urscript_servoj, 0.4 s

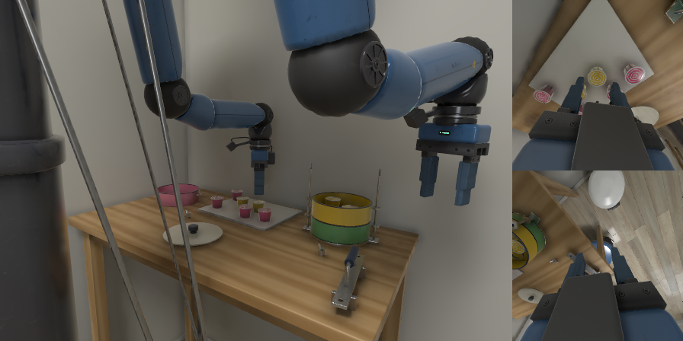R joints -6 12 92 0 -104 6, 508 -170 182, 0 0 -100, 0 -100 0, 50. L joints 19 4 86 0 -89 -52, 437 338 86, 0 0 -100, -54 -84 0, 50. Torso joints 845. Base. Camera -47 -449 317, 51 84 -19, 86 -51 2
servoj([-0.1058, 0.2178, 1.6017, 0.0013, -1.8212, 0.1057]) # right
rq_move(120) # right
servoj([0.3325, 0.0643, 1.4959, 0.0039, -1.5596, -0.8989]) # left
rq_move(119) # left
set_torso([0.845])
set_base([0.000, 0.000, 0.0000])

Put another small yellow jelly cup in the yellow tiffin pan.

servoj([-0.1059, 0.2172, 1.6026, 0.0011, -1.8214, 0.1057]) # right
servoj([0.3331, 0.0702, 1.4344, -0.0028, -1.5057, -0.8561]) # left
